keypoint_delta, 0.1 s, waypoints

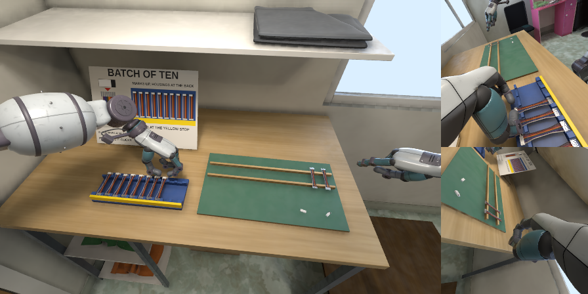R 532 540 414, 10 91 41, -80 -18 57, 0, tips 44 96 117, 40 136 150, 8 49 80. L -191 593 442, -2 97 -24, -100 -1 2, 6, tips 24 -39 133, 26 -77 136, 9 -55 93. Base. Head 0 46. Camera 631, 0 72 70, 100 0 0

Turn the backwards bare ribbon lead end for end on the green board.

R500499500t500501501i500500500m500500500 L499486499497500502507500502t500500500i500500500m500500500 B500500500 E501500
